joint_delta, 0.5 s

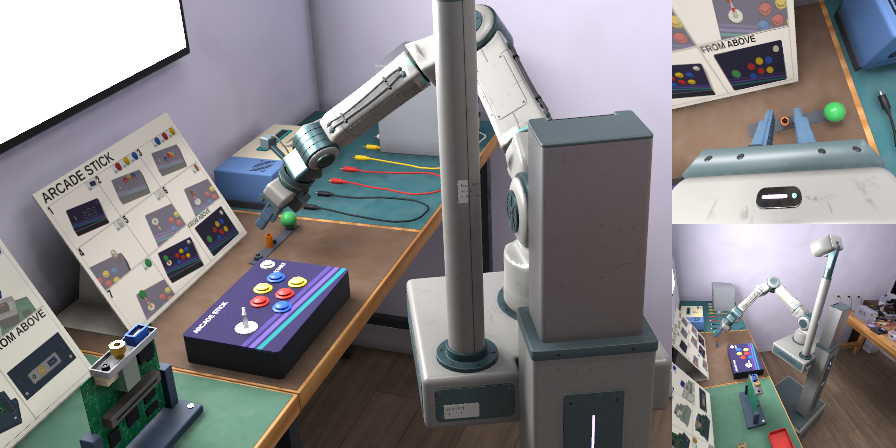R joints -4 60 60 105 -107 31 -113, 493 474 67, 34 52 -78, 85 -53 1, 27. Torso joints 495. Base. Camera -1238 284 867, 90 3 -43, -1 -100 -9

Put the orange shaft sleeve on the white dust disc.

R487538480496426502551500 B500500500
